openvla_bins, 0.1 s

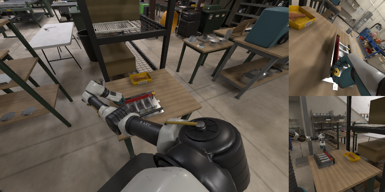R -188 54 781, 6 67 74, 99 -15 6, 17, tips 13 32 124, 24 64 125, 5 65 124, -10 43 56, -22 42 51. Base. Head -42 47. Camera 682, 0 -68 -73

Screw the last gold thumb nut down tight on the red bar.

128 128 128 128 128 128 45 127 124 128 128 131 128 128 131 128 128 128 128 128 128 128 128 128 128 128 128
